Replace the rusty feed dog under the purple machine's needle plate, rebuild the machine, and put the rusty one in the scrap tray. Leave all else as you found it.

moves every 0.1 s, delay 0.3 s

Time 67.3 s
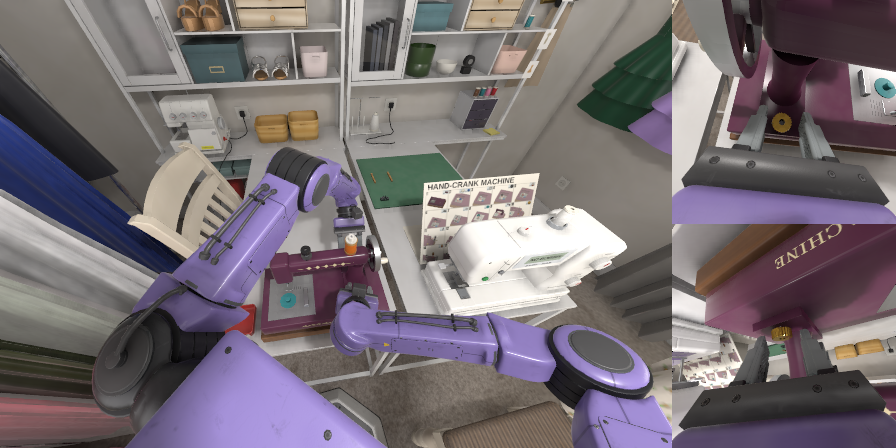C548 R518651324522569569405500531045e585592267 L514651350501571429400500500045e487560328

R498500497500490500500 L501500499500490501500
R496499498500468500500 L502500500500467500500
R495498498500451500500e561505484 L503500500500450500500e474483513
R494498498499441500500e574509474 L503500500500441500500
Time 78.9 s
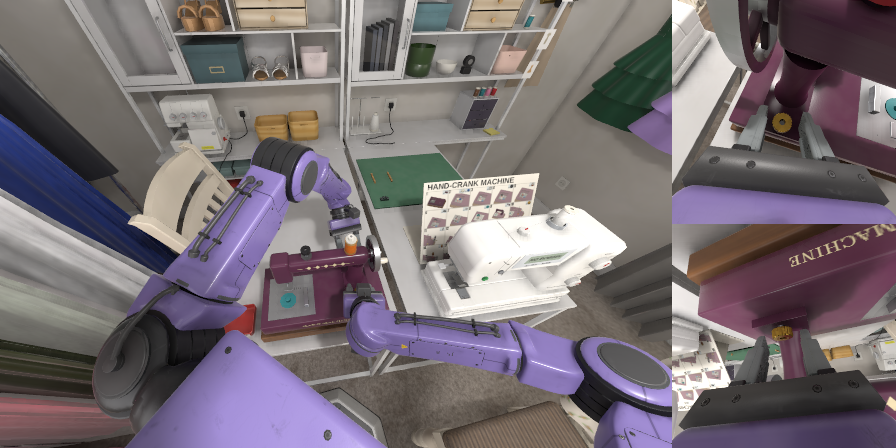C548 R518651325508569572401500511045e596592261 L514651350515571431402500479045e481554330

R502501498500533499463e460500507 L499502499500532501460
R499500498500503500500 L501500500500503501463
R497500498500478500500 L502500500500478500500
R495499498500457500500 L503500499500457500500
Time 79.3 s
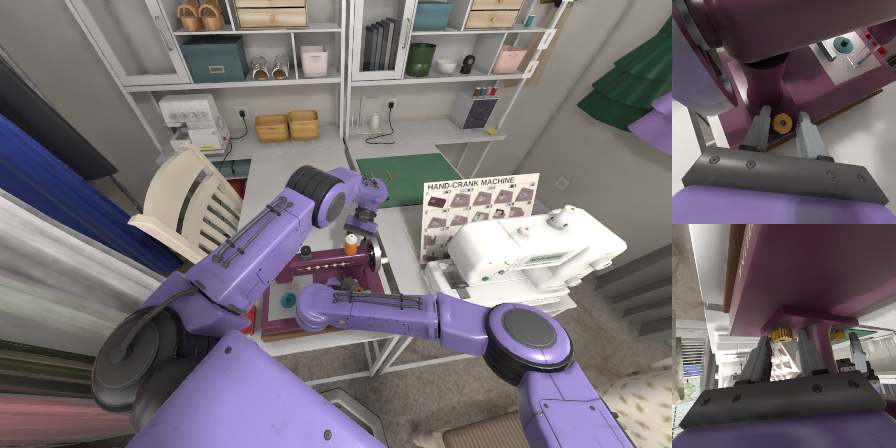C548 R520651324554568549433500574026e568590272 L513651350466571438412500548026e493566326

R494498498500445500500e567506480 L503500500500445499500e470477514
R494498498499438500500e578511468 L503500500500438500500
R495497498499434500500e581510457 L502501501500433500500
R495497499499432500500e577506451 L502501501500432500500
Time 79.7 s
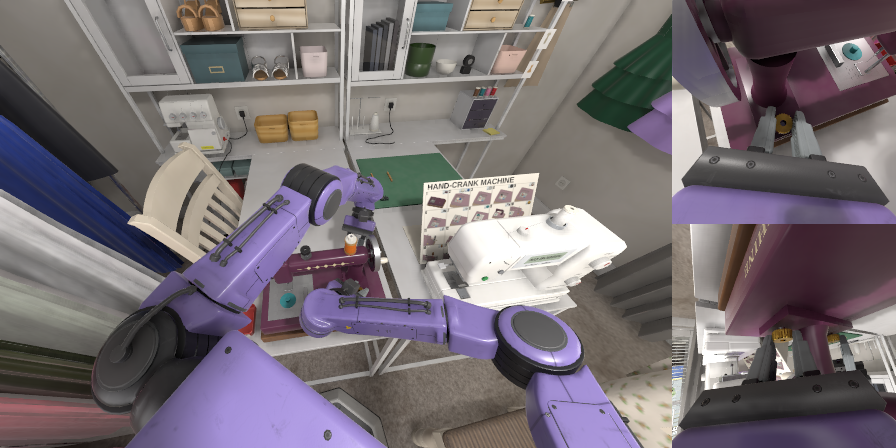C548 R519651325541568561418499557025e571590272 L513651350481571432404500527025e491565327

R496497500500433501500e565496453 L502501502500433500500
R496499499500438501500e548484464 L502501502500439500500
R497501498500445502500e530472479 L502501502500446500500
R498501498501461502500 L501501502500461501500
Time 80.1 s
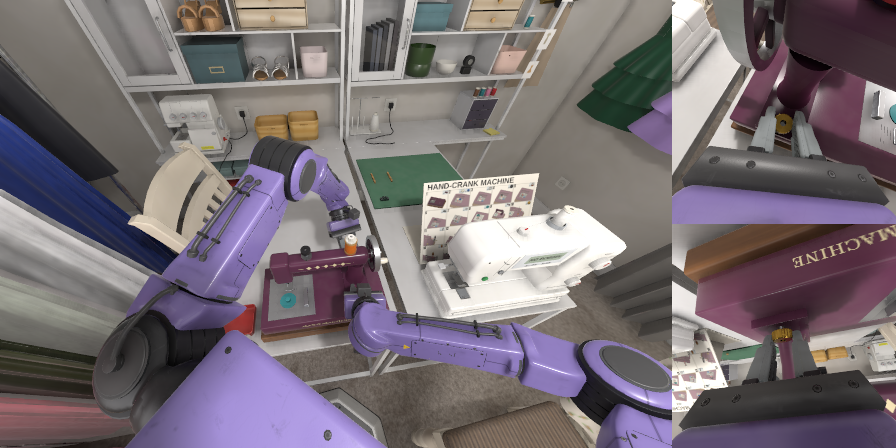C548 R518651325492569572401501488025e596593260 L515651350532571437410501456025e480554330

hold
R500499500 L500500500
R500498500 L500498500499498500500
R500497500500499500500 L500497500
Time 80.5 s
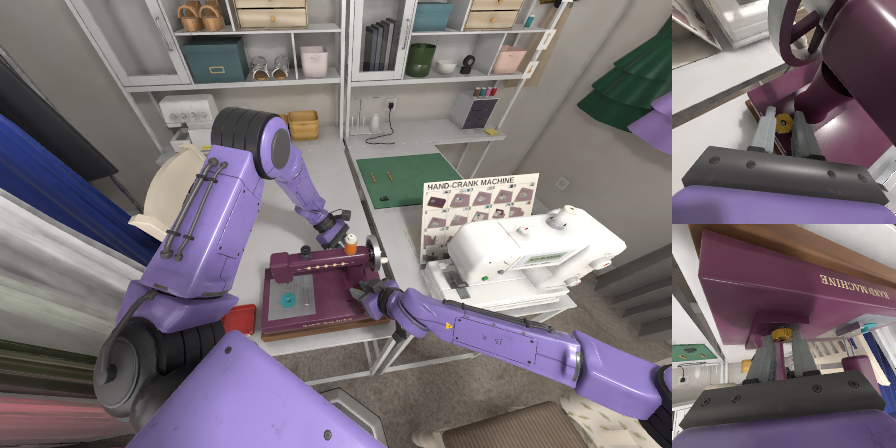C548 R517651325453568556423500436025e609587251 L516651351561571464449501414025e471542328

R500495499 L500495500
hold
hold
R500499500
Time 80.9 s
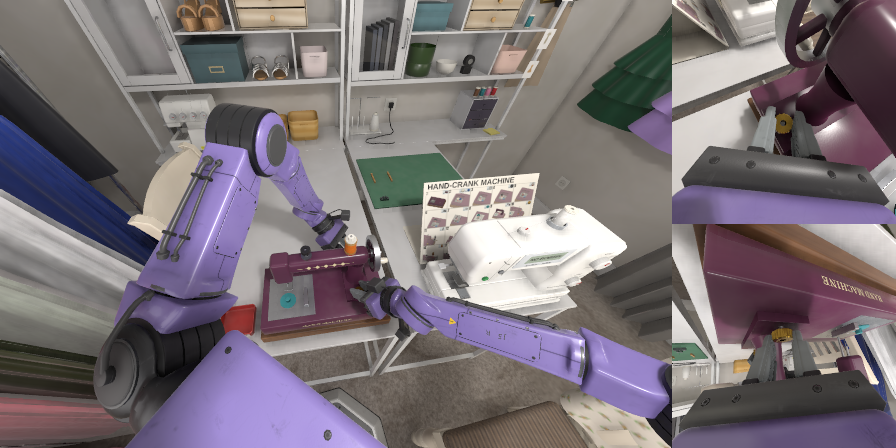C548 R517651325451568554426499433025e609584251 L516651351562570466452500412025e470540327

hold
hold
hold
R506496496 L493496500
R512494492 L485494500
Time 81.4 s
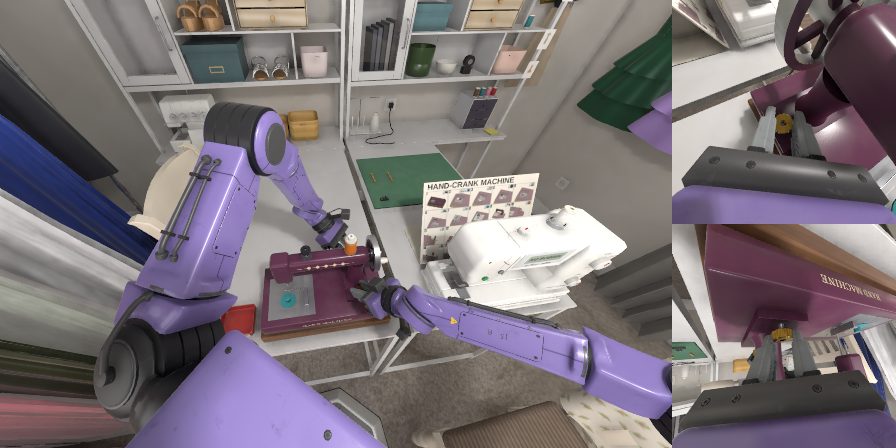C548 R517650325451568554426499433025e610584251 L516650351562570466452500412025e470540327

R522495488 L474494498
R528498486e516482482 L467498494
R532503486 L463502492
R532505488 L464505491e487498501
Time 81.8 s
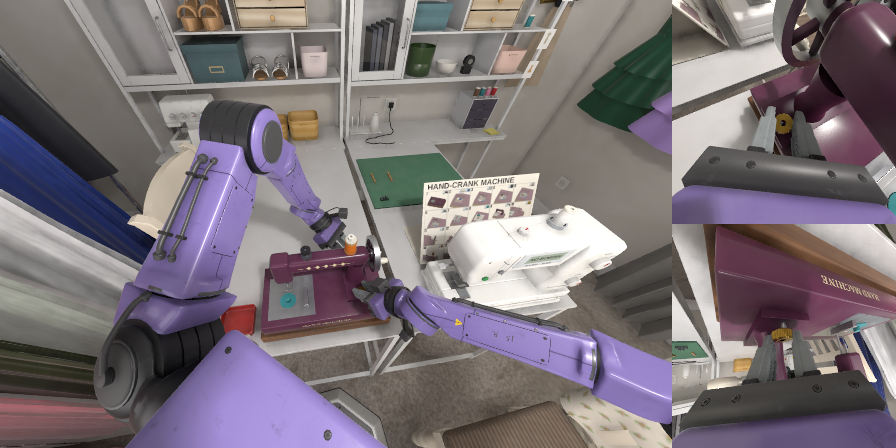C548 R519649323451568554426500433025e611583250 L513649351562570466452500412025e469539327

R523510492 L474509493
R513513495 L485513496
R504516498 L495516498
R501516499 L498516500
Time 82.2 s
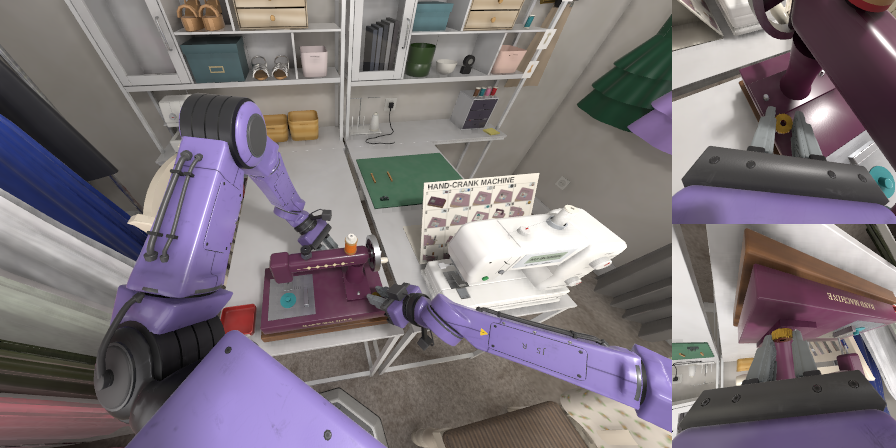C548 R529649319450568554426500433025e617577243 L501649349563570466452500412025e463537327

R500511500 L499512500
R500506500500500500515 L500506500501500500515
hold
hold
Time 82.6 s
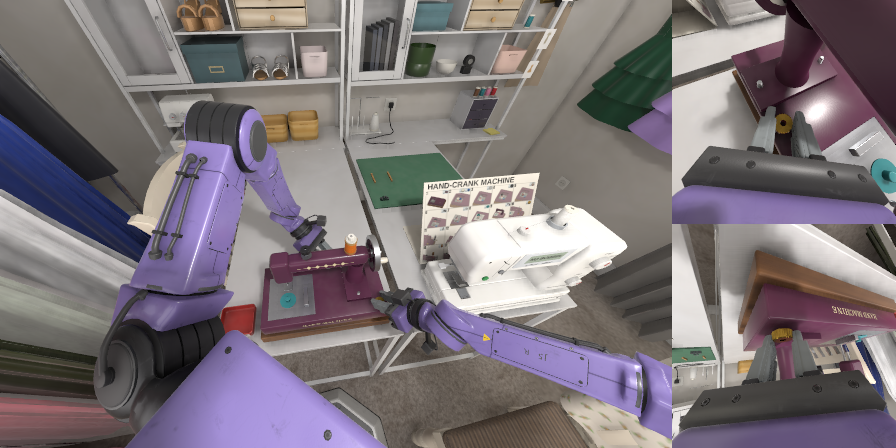C548 R531654318450568554426499433025e617579241 L499654348562570466452500412025e462540329

hold
hold
hold
R500491500 L500492500
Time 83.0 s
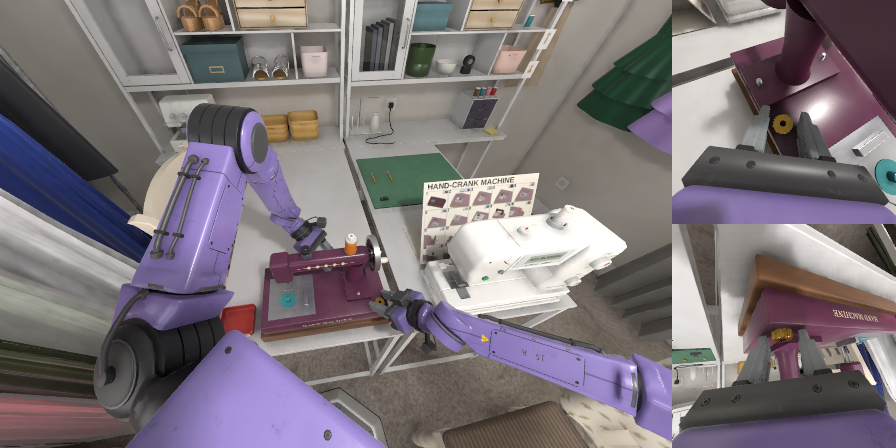C548 R531655318450568554426499433040e617580242 L499655348562571466452500412040e462541330

R500482499 L500484500500501500500
R501473499 L499476500503506501500
R504471495500500499500e501466497 L498474500507512503504
R515479485498500498500e506464488 L497474499512520504500
R527490473497500497500e510466477 L496475500515525506504e524476477
R537501463495500496500e512466470 L496476500517529506500e527477475
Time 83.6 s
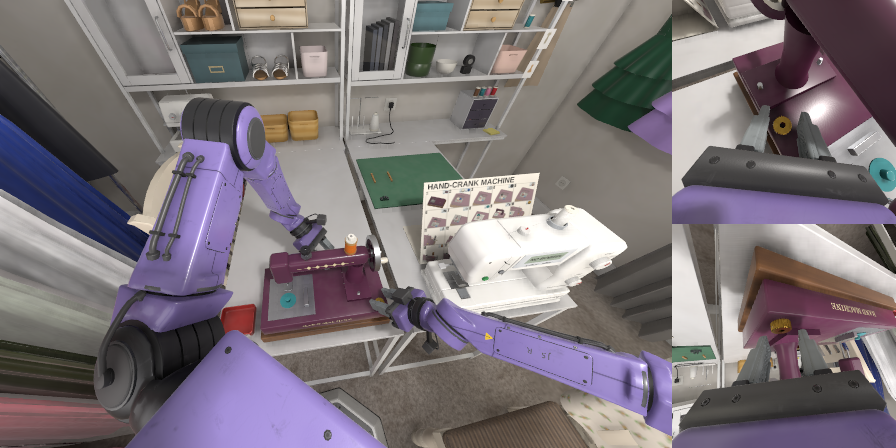C548 R531651318450568554426499433040e618577241 L499651348562571466451501413040e462538328

R540507458495500496500e510467468 L496476501518530507500
R542509457495500495500e506463469 L496476501518531507500
R541510457495500495500 L495476502518531507506
R541511457495500495500 L495476502517531507500
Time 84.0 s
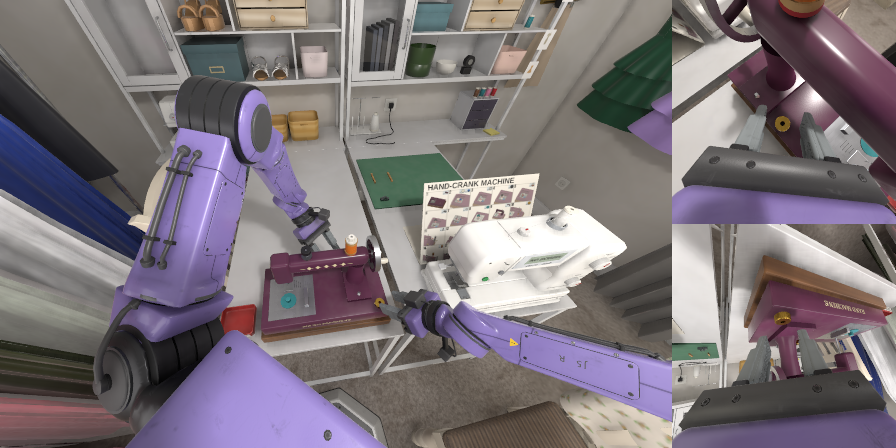C548 R538646311452571552426500433040e621566235 L498643348549579464431510429048e469530321

R541511458494500495500e495463475 L495476503517530506503
R539510460495500495500e492464480 L497475503518530506500
R535509465495500496500e491467484 L497474502518531505503
R526507473496500497500 L498473501517531504500
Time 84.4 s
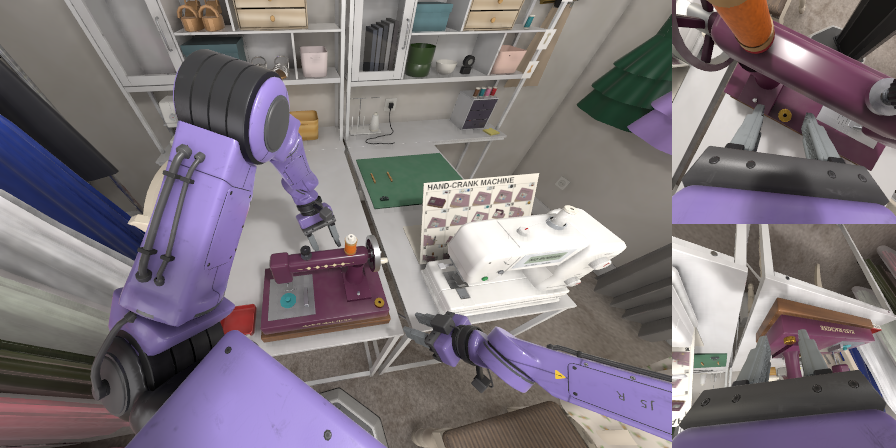C548 R552649297456576549426500433040e623555225 L496636349530590467410515460054e477523311

R517505482497500498500 L498474501516530503500
R509503490 L499482500511521502500e486485481
L499490500506512501500e467486499
Le451490515
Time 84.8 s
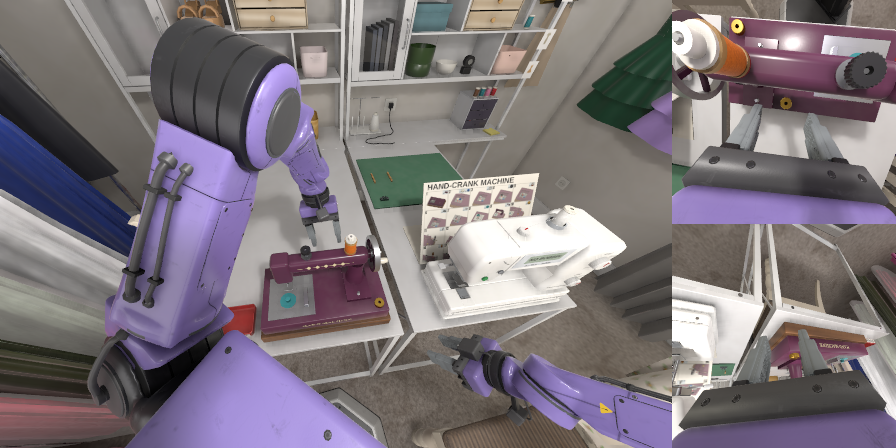C548 R563652285460580545426500433040e621545218 L495627350515597479401514497060e481518299

R500500501 Le446494522
Le445499523
Le446503524
Le446509524
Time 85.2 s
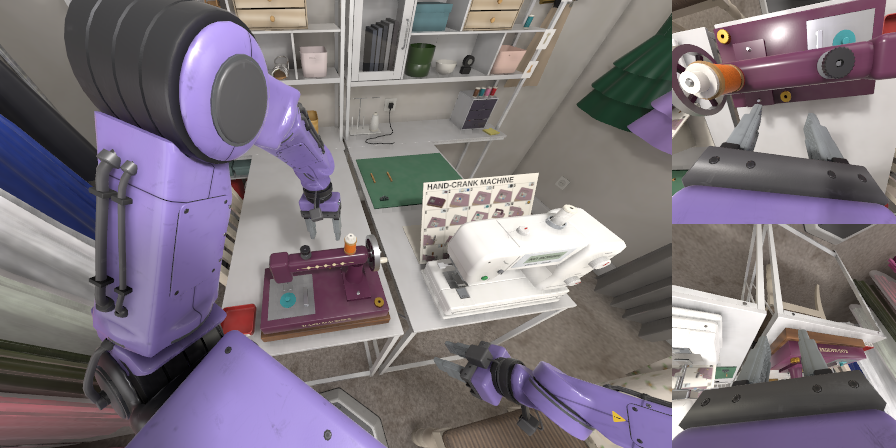C548 R565652283460581544426500433040e620543217 L495622350510599486402512517060e473513296

L501500500e447513524
Le447519524
Le449523523
Le450529523
